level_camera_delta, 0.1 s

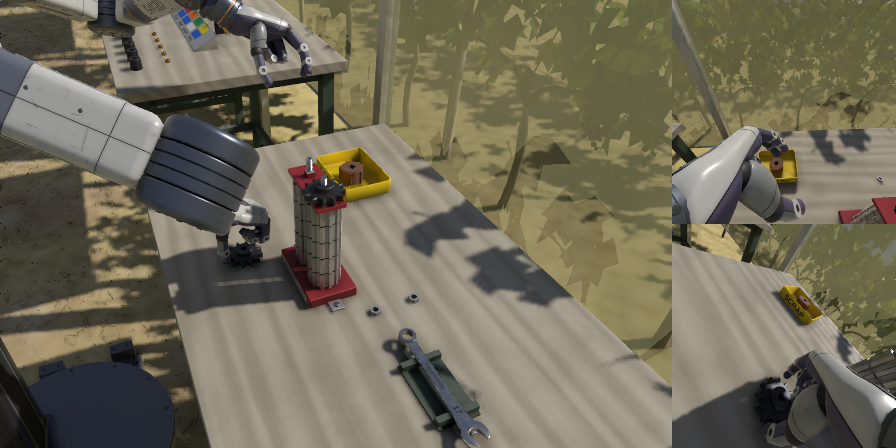R -165 653 779, 0 100 0, 69 0 73, 46, tips 15 5 124, 15 88 126, 6 43 74, -10 41 66, -22 39 60. L -87 385 962, 36 82 -45, -78 0 -62, 69, tips 15 -5 124, 24 -89 126, 6 -89 125, -10 -40 66, -21 -39 59. Base. Camera 677, 1 61 79, 100 -1 0

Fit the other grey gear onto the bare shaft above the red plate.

R500510500500500500501t500500500i500501500m500500500r500500500l500500500 L500500500500500500499t500500500i500500500m500499500r500500500l500500499 B500500500
